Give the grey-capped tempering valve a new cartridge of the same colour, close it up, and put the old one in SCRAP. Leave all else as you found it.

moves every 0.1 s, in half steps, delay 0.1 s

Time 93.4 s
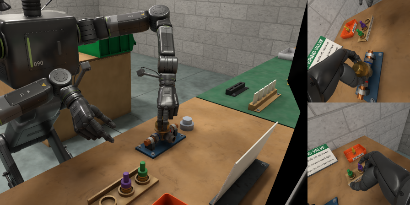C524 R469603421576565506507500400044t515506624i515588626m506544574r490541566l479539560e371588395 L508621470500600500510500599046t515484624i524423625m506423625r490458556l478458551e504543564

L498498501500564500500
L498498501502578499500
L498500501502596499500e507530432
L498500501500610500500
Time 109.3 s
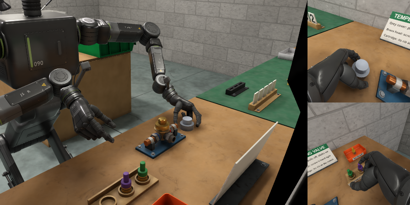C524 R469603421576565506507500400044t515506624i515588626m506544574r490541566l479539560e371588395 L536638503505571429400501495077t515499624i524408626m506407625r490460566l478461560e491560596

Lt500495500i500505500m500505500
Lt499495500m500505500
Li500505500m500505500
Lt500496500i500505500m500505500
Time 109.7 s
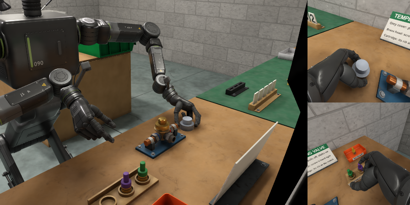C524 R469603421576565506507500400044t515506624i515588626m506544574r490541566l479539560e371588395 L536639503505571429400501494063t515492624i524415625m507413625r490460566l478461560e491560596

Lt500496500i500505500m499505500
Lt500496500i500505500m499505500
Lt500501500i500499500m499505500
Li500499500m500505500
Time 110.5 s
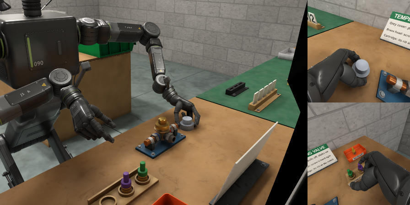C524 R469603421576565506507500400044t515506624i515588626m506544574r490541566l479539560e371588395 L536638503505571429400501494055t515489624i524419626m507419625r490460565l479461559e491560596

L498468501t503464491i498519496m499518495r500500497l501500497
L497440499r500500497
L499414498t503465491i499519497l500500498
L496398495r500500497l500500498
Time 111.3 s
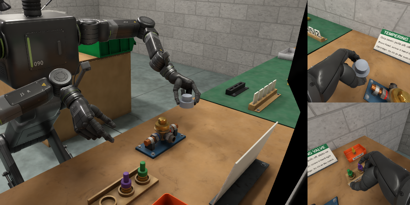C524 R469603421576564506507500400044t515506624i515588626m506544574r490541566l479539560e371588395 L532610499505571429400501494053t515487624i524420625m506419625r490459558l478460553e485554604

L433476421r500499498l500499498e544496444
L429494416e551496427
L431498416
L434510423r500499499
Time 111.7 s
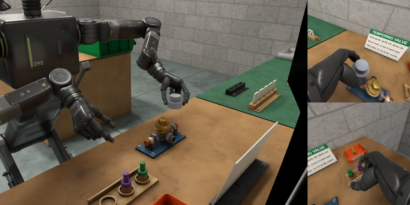C524 R469603421576565506507500400044t515506624i515588626m506544574r490541566l479539560e371587395 L516605480505571429400501494053t515487624i524420625m506419625r490458556l478459551e496554588

L443524436
L461536456e524520440
L482544482e511518464
L494536496
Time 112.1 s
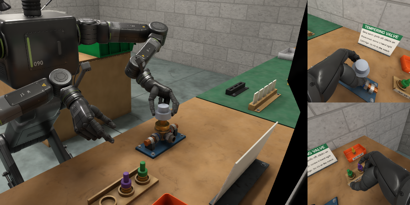C524 R469603421576565506507500400044t515506624i515588626m506544574r490541566l479539560e371588395 L508613470505571429400501494053t515487624i524420625m506419625r490457556l478459551e502558575

L498518501
L498502501
hold
hold
hold
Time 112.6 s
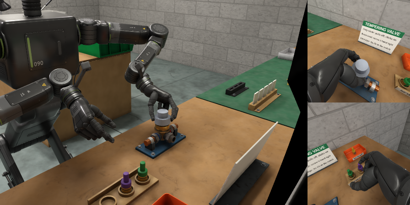C524 R469603421576565506507500400044t515506624i515588626m506544574r490541566l479539560e371588395 L508615471504571429400501494053t515487624i524420625m506419625r490457556l478459551e502559574

L499498498504500503500
L499502498506500504500
L497504499505500502500
L498508501
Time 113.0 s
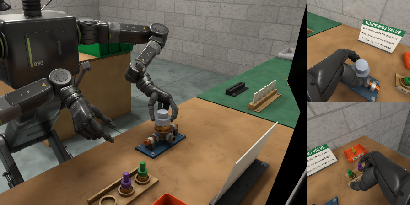C524 R469603421576565506507500400044t515506624i515588626m506544574r490541566l479539560e371588395 L508616470503573431400499494053t515487624i524420625m506419625r490457556l478459551e502559573

L498510501
L498512501
L498512501
L497508499
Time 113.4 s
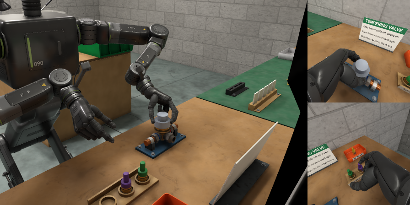C524 R469603421576565506507500400044t515506624i515588626m506544574r490541566l479539560e371588395 L508619471503573432400499494053t515487624i524420625m506419625r490457556l478459551e502560573

L497504499
hold
hold
hold
L498502501t504452483i497526494m500524493
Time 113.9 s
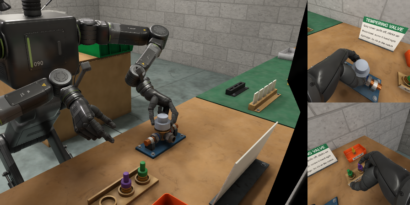C524 R469603421576565506507500400044t515506624i515588626m506544574r490541566l479539560e371588395 L508620470503573432400499494053t515487624i524420625m506419625r490457556l478459551e502560573

L498506501t505449481i497527493m499525492
L497510499i497528494m499526492
L497512499
L498516501
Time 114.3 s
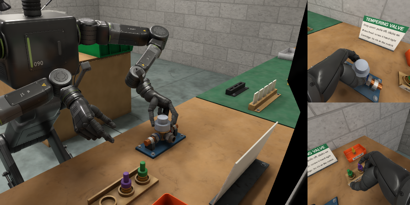C524 R469603421576565506507500400044t515506624i515588626m506544574r490541566l479539560e371588395 L508621470503573431400499494052t515487624i523420625m506420625r490457556l478459551e502561572

L498522501
L500526500
L499530498
L499530498e503506488
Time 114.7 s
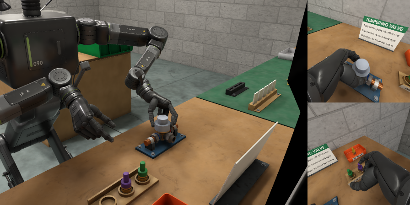C524 R468602421576564506507500400044t515506624i515588626m506544574r490541566l479539560e371588395 L508622471504572430400501495052t517487624i524420625m507420625r490457556l478459551e502563573

L499530498
hold
L499528498
L499522498
L499516498
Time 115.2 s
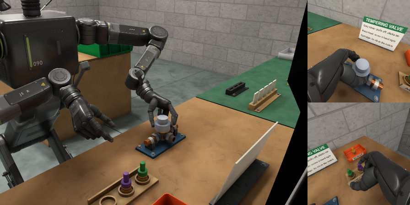C524 R468602421576564506507500400044t515506624i515588626m506544574r490541566l479539560e371588395 L508622471504572430400501495052t518487624i524420625m507420625r490457556l478459551e502562572

L498510496
L499506498
L499506498
Lt504449480
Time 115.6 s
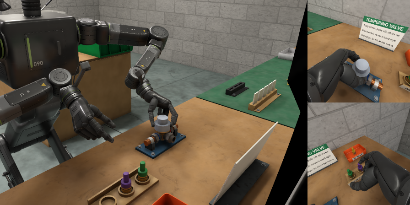C524 R469603421576564506507500400044t515506624i515588626m506544574r490541566l479539560e371588395 L508622471504572431400500495052t517487624i524420625m506420625r490457556l478459551e502562572

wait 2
L499502498t503455485i498524495m499522494r499499500
L499496498t502463490i499520497m499518496r499499499l500499499
L499492498t502471494i499515498m500514497
L499488498t502480497i499511499m500510498
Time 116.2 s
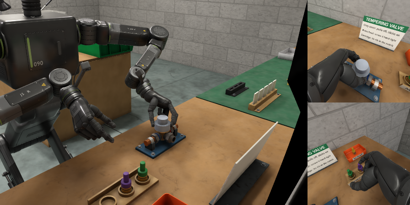C524 R469603421576565506507500400044t515506624i515588626m506544574r490541566l479539560e371588395 L508622471504573432400500494053t516487625i524420625m506420625r490457556l478458551e502561572

Lt502484498i499509499m500508499
Lt502486498i499507499m500506499
Lt503488499i500506499m500505499
Lt503489499i500505499r500500501l501500501
Lt503492500i500503500m500503500
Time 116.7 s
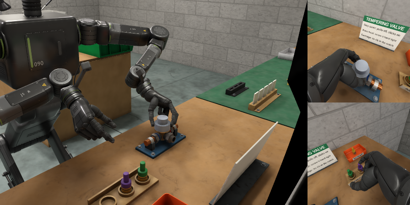C524 R469603421576565506507500400044t515506624i515588626m506544574r490541566l479539560e371588395 L509621470503573432400499494055t515489624i523420625m506420625r490457555l478458551e502561572

Lt501497500i500501500m500501500r501500500l500501500
L496494500t501500500i500499500m500499500r500500499l500500499
L496496502t500501500i500499500m500499500
L496496506t500502500i500498500m500498500
L495476522t500502500i500498500m500498500
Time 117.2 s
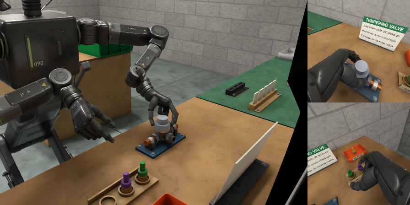C524 R469603421576565506507500400044t515506624i515588626m506544574r490541566l479539560e371588395 L508620470503573431400499494058t515491625i523418625m505418625r490457555l478458550e502561573

L496456542t500505500i500494500m500495500r500501502l500501501
L504440560t500509500i500490500m501490500r500502506l501502505e473464573
L516436570t500513500i500485500m501485500r500501505l501502504
L531438578t501515499i500485500m501484500r500501507l501502506
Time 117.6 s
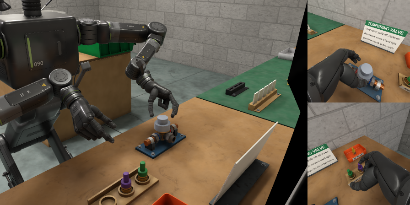C524 R469603421576565506507500400044t515506624i515588626m506544574r490541566l479539560e371588395 L509612478503573432400499494068t514495625i523412625m506413626r490458557l478459551e499556583

L543446581t501510499r500501505l500500503
L543452572r500501505l500500503
L535464554r500500502
L518480529r500500502l500500502
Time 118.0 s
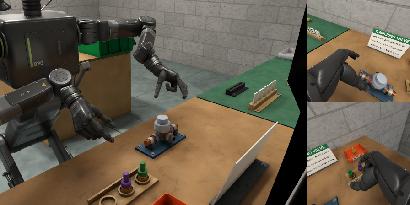C524 R469603421576565506507500400044t515506624i515588626m506544574r490541566l479539560e371588395 L517601495503573432400499494096t515510624i523397625m506397626r490460564l478460557e486552603

L506492508
Ll501500501
hold
Ll501501501
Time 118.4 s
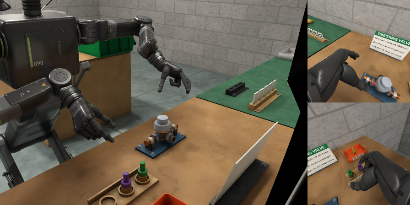C524 R469603421576565506507500400044t515506624i515588626m506544574r490541566l479539560e371588395 L520598498503573432400499494096t515510624i523397625m506397626r490460566l478460559e482552607

L497498499
hold
hold
hold
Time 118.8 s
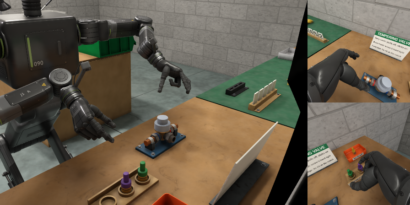C524 R469603421576565506507500400044t515506624i515588626m506544574r490541566l479539560e371588395 L520598499503573432400499494096t515510624i523397625m506397626r490460566l479461560e482552607

hold
hold
hold
hold
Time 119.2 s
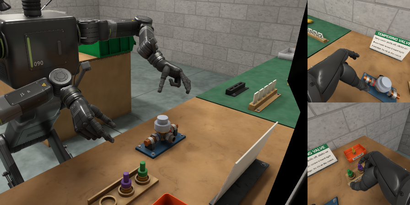C524 R469603421576565506507500400044t515506624i515588626m506544574r490541566l479539560e371588395 L520598498503573432400499494096t515510624i523397625m506397626r490460566l479461560e482552607

done
